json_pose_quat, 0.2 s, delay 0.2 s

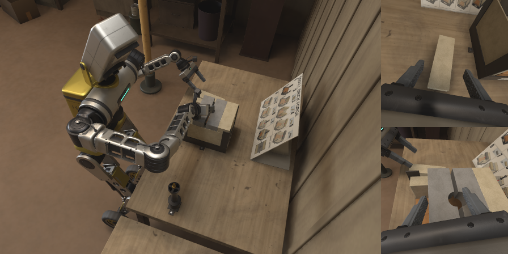R 410 200 192, 22 78 -59, 95 -4 29, 73. L 324 441 105, 74 -15 -65, -20 -98 0, 83. Base. Camera 583 -723 1193, -16 61 -78, 96 29 3
{"right": {"position": [0.410, 0.200, 0.192], "rotation": [0.204, -0.597, -0.660, -0.407], "gripper": 0.073}, "left": {"position": [0.324, 0.441, 0.105], "rotation": [0.041, 0.904, -0.092, 0.416], "gripper": 0.083}, "base": [0.000, 0.000, 0.000]}

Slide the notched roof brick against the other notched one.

{"right": {"position": [0.421, 0.199, 0.192]}}
